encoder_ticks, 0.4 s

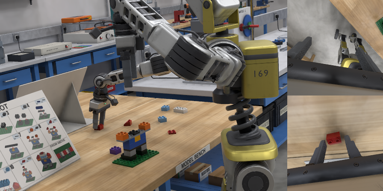R joints 66 42 -69 33 -105 66 11, 580 -490 23, 19 -7 -98, 35 94 0, 46. L joints 127 69 -88 117 -59 115 -124, 311 290 380, 0 0 -100, 0 -100 0, 110. Torso joints 478. Base. Camera 144 1558 628, 10 -97 -23, -99 -9 -8
2803,2521,1258,2421,850,2800,2171,46,3488,2829,1050,3380,1371,3357,633,110,478,0,0,2048

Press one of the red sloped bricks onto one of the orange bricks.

2797,2523,1257,2428,847,2790,2176,6,3488,2829,1050,3380,1371,3357,634,110,478,0,0,2048
